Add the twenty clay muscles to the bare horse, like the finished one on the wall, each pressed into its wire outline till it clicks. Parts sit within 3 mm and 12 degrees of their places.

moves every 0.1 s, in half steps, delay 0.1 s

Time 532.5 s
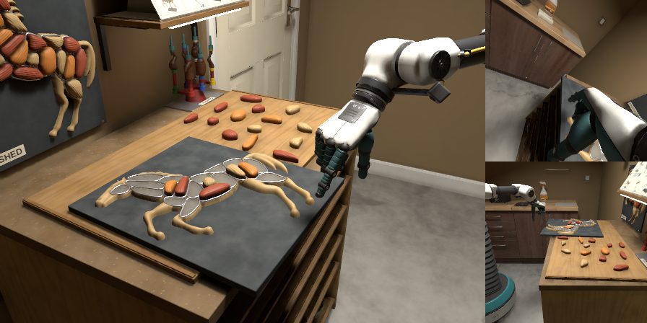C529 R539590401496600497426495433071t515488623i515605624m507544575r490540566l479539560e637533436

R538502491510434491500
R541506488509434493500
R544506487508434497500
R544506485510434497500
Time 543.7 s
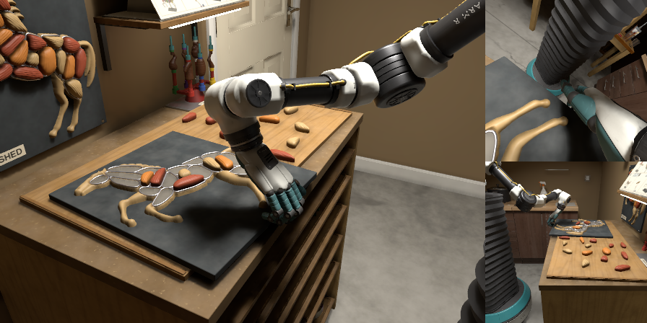C529 R505610410483598510584520449000t564596580i523580605m505584611r487578605l469568591e566554436

hold
hold
Ri500494498
Rr500493498
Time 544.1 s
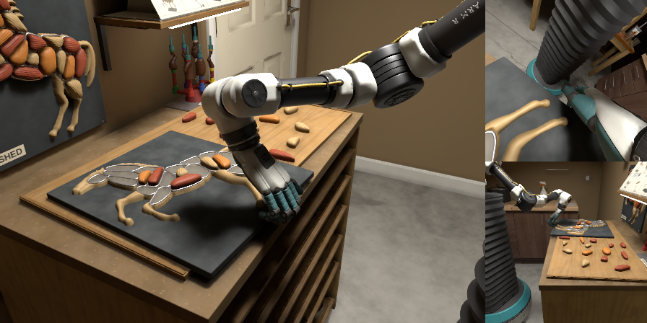C529 R504610411483598511584520449000t564596580i523579605m505584611r487577605l469568591e565554435

Rr500494498
hold
Ri500496499r500495498
hold
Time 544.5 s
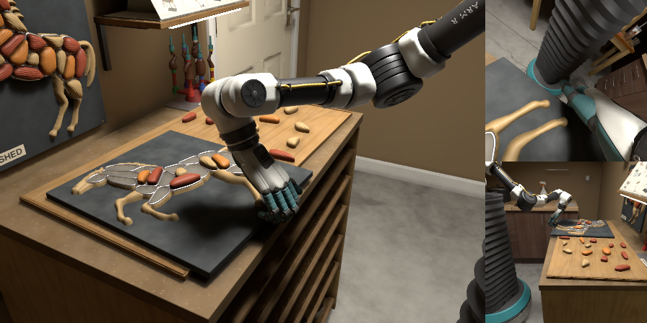C529 R504610411483598511584520449000t564596580i523578604m505584611r487576605l469568591e565553435

Ri500497499r501496499
Ri500498499
Rr501497499
Ri500499499r500498499
R494492504
R486492508i500500499r500499499
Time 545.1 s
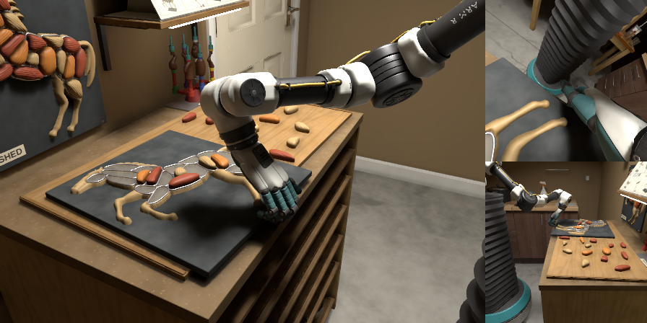C529 R503610411483598511583520449000t564596580i523578604m505584611r487576605l469568591e565553435

R480494512i500499500
R475494516i500499500
R472494517
R472496517i500495500
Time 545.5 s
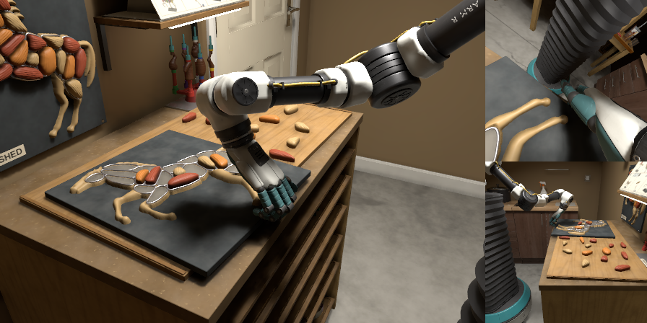C529 R501610412483598510584520449000t564596580i523584605m505585612r487582606l469568591e563553434

R475498516i500493500r500492499
R477498515i500492500m500498499r500491499
R482500514i500491500m500497499r500490498
R485504511i500490499r500489498
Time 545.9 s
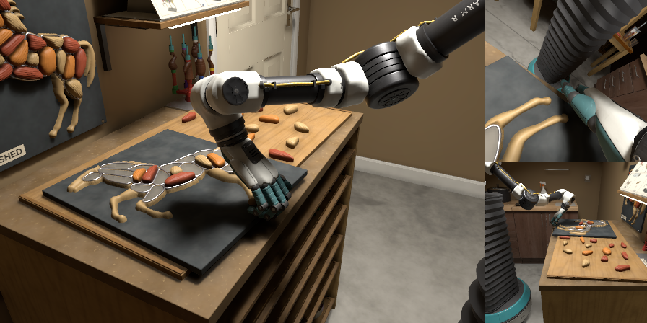C529 R499609413484598510584519449000t564596580i523585605m505586612r487583606l469568591e561552432

R490508509i500489499r500488498
R491512507i500489499m500497499
R496512505r500490498
R504510501m500501500
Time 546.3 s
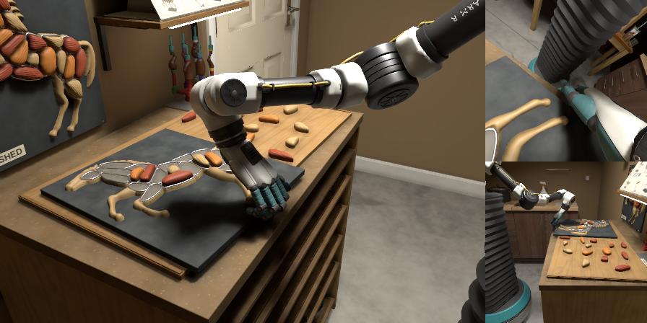C529 R499610414484598510584519449000t564596580i523580603m505583610r487577604l469568591e560552431

R510506497i500494501r500493500
R513502494r500496501
R514484492i501499501r500499502
R514460491i501502501r500502502
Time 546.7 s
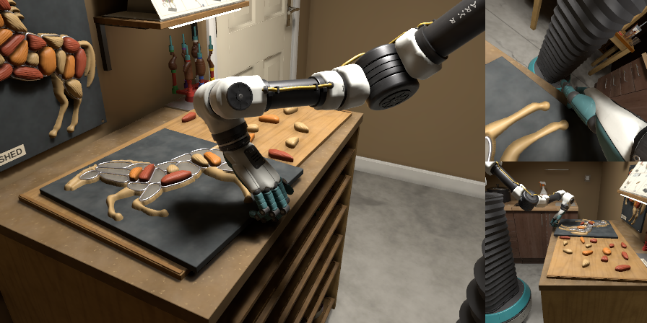C529 R500612413483598511583520449000t564596580i523573604m505584611r487571604l469568591e562553433

R514442492i500506501r500506501
R513438494i500506500r500506500
R508450495
R506464496500500500500r500502500
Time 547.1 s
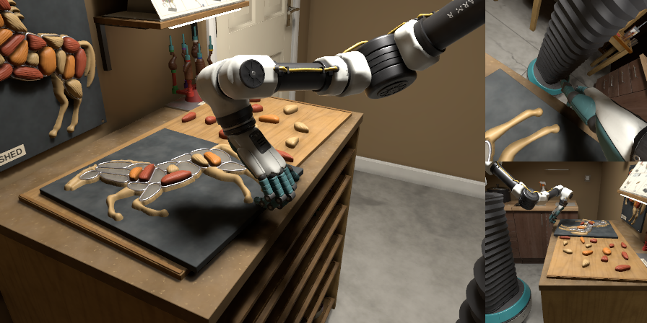C529 R502602412482598511583521449000t564596580i523579605m505584611r486577606l469568591e563550439

R503478497
R503486499
R503490499
hold
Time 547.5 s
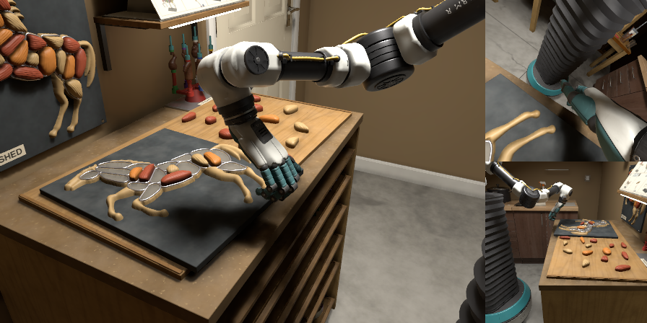C529 R503599412482598511583521449000t564596580i523580605m505584611r486578606l469568591e563547442

R501496498
hold
hold
R494492504499508497500
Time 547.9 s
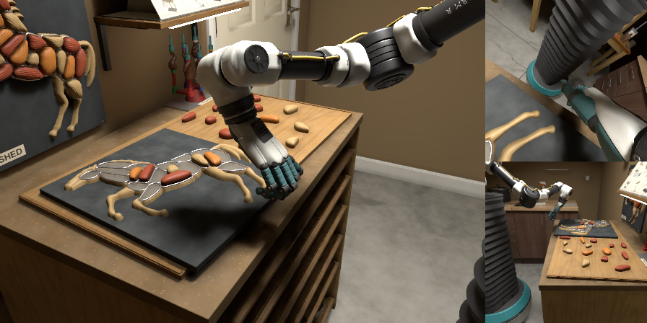C529 R503598412482598511583521449000t564596580i523580605m505584611r486578606l469568591e563547442

R486486509497520497500
R473476520496534494500
R465472525494546493500
R459474529492554493500
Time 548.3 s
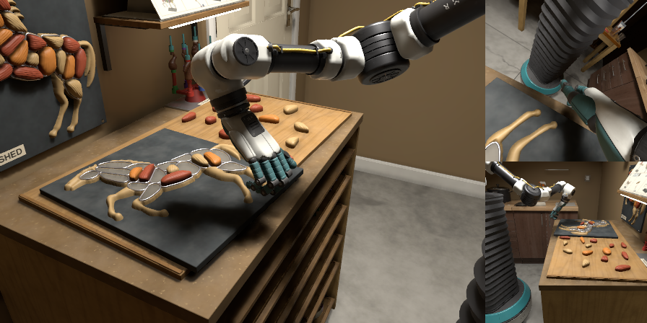C529 R499596414487598511575517436000t564596580i523580605m505584611r486578606l469568591e561544443

R455482532493558495500
R455488532493560495500
R455492532493564497500
R453494533493566497500
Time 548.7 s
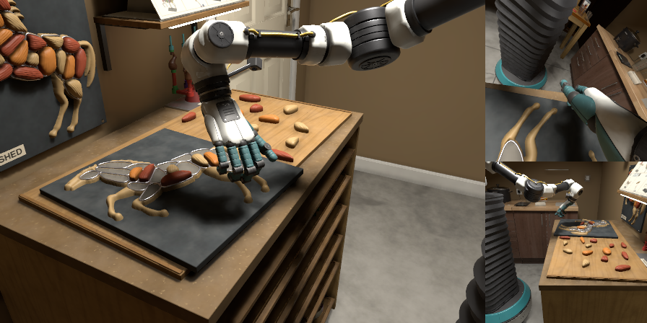C529 R491593420495599510546511412000t564596580i523580605m505584611r486578606l469568591e557538445

R452496535492568499500
R452496535492568499500
R455496534493566502500
R455496534493566502500
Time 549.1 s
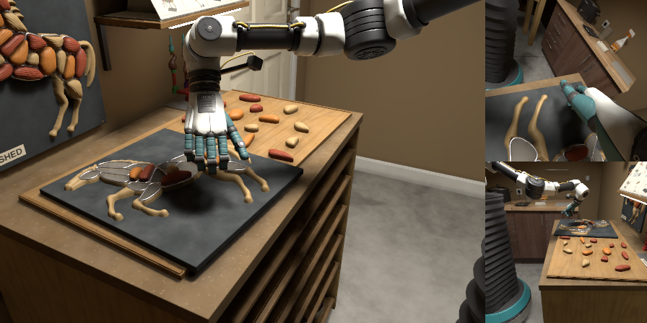C529 R482593427501600505504505400000t564596580i523580605m505584611r486578606l469568591e556534447

R457496535492566503500
R460496532492566503500
R463496529497566503500
R468496522499566502500
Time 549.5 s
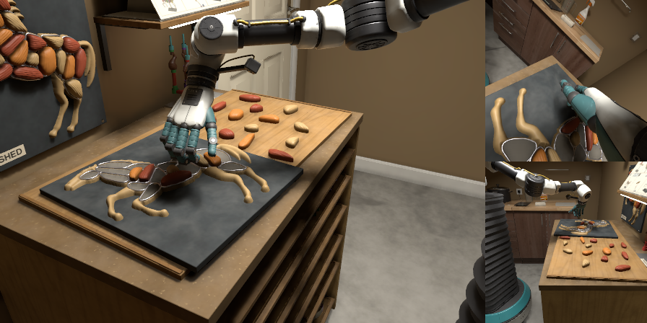C529 R473593433501600500461501408000t564596580i523580605m505584611r486578606l469568591e557531451

R471498519499566502500
R475498516499566502500
R476498517499566502500
R476498517502568501500
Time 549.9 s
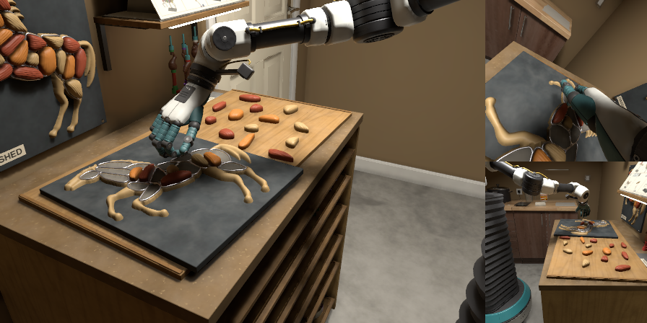C529 R467593437501600500426500433000t564596580i523580605m505584611r486578606l469568591e561528456

R474498518500568500500
R474498518500568500500
R472498517500568500500
R474498518502568501500
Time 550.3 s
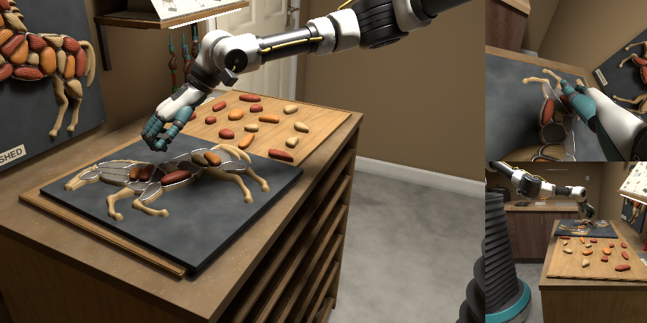C529 R462593441500600500404500472000t564596580i523580605m505584611r486578606l469568591e564531456

R475500516502566501500
R476500517500566500500
R477500515500564500500
R480502512500560500500
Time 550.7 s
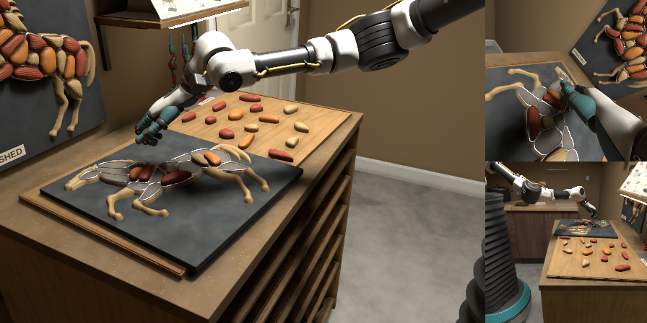C529 R456594445500600499401500514000t564596580i523580605m505584611r486578606l469568591e562540448

R486504508501554498500
R492504503501546498500
R495504502503538499500
R496502500502526501500
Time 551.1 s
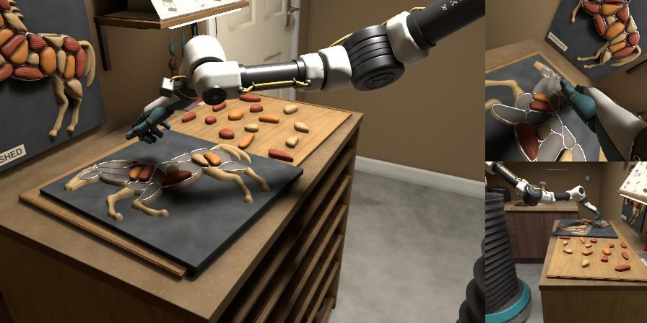C529 R453595447500600499411501547000t564596580i523580605m505584611r486578606l469568591e557545437

R497500501502518501500
hold
R503496499500504500500
hold
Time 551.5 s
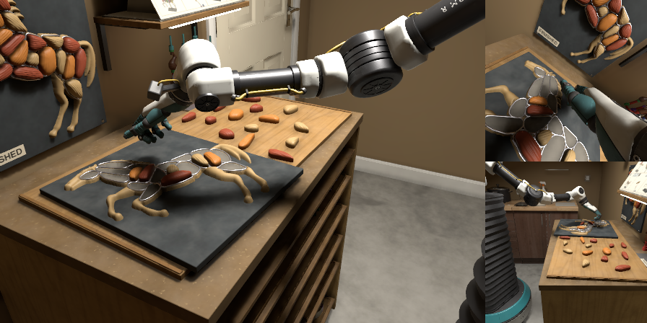C529 R452595447500600500417500556000t564596580i523580605m505584611r486578606l469568591e555547432

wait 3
R504496500
R506496500
hold
hold
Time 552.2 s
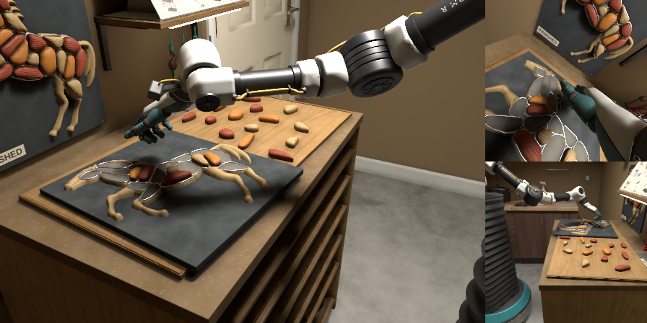C529 R453595447500600500417500556000t564596580i523580605m505584611r486578606l469568591e555547432

hold
B501499500
B505494500
B514485500
B524474500
